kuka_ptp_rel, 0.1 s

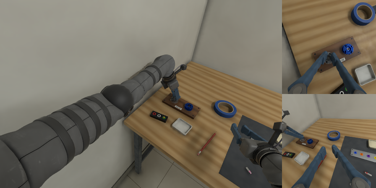R joints 85 57 -124 127 10 -71 -52, 563 -230 142, 87 13 -47, 14 -99 0, 22. L joints 64 -5 -24 24 59 -79 -19, 766 38 54, 26 -34 -90, -79 -61 0, 12. Camera 119 35 639, 69 23 -68, 33 -94 1

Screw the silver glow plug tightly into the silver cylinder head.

L: PTP_REL {A1 0.29, A2 -1.18, A3 -1.43, A4 0.06, A5 -4.23, A6 -0.68, A7 13.50}
L: GRIP(11.1)
